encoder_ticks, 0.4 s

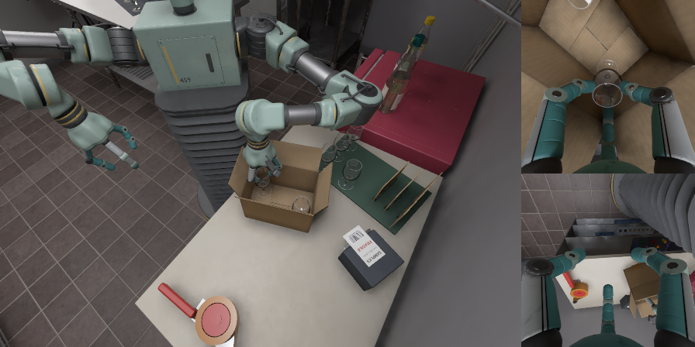R joints 129 50 -117 125 -87 81 113, 390 -185 260, 2 21 -98, -35 92 19, 75, tips 0 -45 146, 40 23 146, -39 23 146. L joints 78 44 -77 128 -137 123 6, 386 183 131, 0 0 -100, 83 -56 0, 40, tips 0 27 147, 24 -15 146, -25 -14 147. Torso joints 405. Base. Camera 800 198 754, -55 -2 -83, 5 100 -6
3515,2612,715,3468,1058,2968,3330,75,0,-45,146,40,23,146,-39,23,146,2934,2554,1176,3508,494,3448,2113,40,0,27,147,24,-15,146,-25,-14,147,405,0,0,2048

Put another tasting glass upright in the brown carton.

3514,2612,714,3467,1058,2968,3329,75,0,-45,146,40,22,146,-40,22,146,2923,2555,1170,3507,485,3437,2116,25,0,23,145,19,-12,144,-19,-11,145,405,0,0,2048
